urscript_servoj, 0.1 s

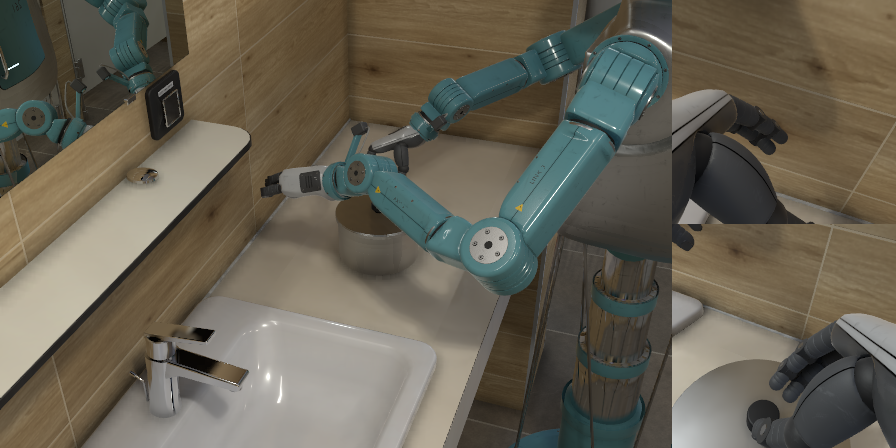R joints 52 9 -77 82 27 -48 78, 476 123 1041, -8 51 -86, 98 18 2, 28, tips 15 25 124, 21 68 125, 4 68 125. L joints 17 49 -23 104 26 -39 96, 558 302 1125, 52 -62 -59, -77 -64 0, 86, tips 15 3 124, 21 -97 125, 4 -97 125. Torso joints 501. Base. Camera -221 1474 1960, 43 -72 -55, -87 -50 -3
servoj([0.9130, 0.1517, -1.3353, 1.4284, 0.4675, -0.8291, 1.3614]) # right
rq_move(182) # right
set_thumb([0.015, 0.025, 0.124]) # right
set_index([0.021, 0.068, 0.125]) # right
set_middle([0.004, 0.068, 0.125]) # right
servoj([0.3004, 0.8635, -0.3990, 1.8118, 0.4483, -0.6772, 1.6747]) # left
rq_move(28) # left
set_thumb([0.015, 0.003, 0.124]) # left
set_index([0.021, -0.097, 0.125]) # left
set_middle([0.004, -0.097, 0.125]) # left
set_torso([0.501])
set_base([0.000, 0.000, 0.0000])

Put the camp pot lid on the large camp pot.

servoj([0.8507, 0.2970, -1.2844, 1.6535, 0.3706, -0.9039, 1.5038]) # right
rq_move(144) # right
set_thumb([0.015, 0.018, 0.124]) # right
set_index([0.021, 0.075, 0.125]) # right
set_middle([0.004, 0.075, 0.125]) # right
servoj([0.2987, 0.8637, -0.3978, 1.8141, 0.4463, -0.6782, 1.6760]) # left
rq_move(29) # left
set_thumb([0.015, 0.004, 0.124]) # left
set_index([0.021, -0.098, 0.125]) # left
